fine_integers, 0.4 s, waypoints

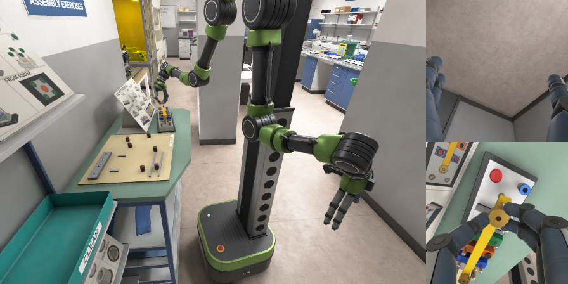R 372 -645 124, 0 0 -100, -88 -47 0, 15, tips 0 -17 145, 12 16 146, -12 15 147. L -60 575 170, -4 6 -100, -95 -33 2, 126, tips 0 75 145, 12 -74 147, -12 -74 147. Base. Camera 447 871 649, -26 -82 -51, -96 29 2
37212,-64498,12394,-26898,16197,-5,1547,0,-1685,14527,1151,1642,14625,-1152,1502,14667,-5963,57496,17047,-25364,18102,1088,12610,0,7518,14543,1151,-7408,14653,-1152,-7408,14654,0,0,0

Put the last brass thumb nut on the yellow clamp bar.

36660,-64953,12169,-26901,16187,5,21,0,-857,14216,1151,1041,14425,-1151,785,14402,-5938,57528,17029,-25364,18103,1089,12610,0,7519,14542,1152,-7410,14652,-1151,-7410,14652,5,-6,-3
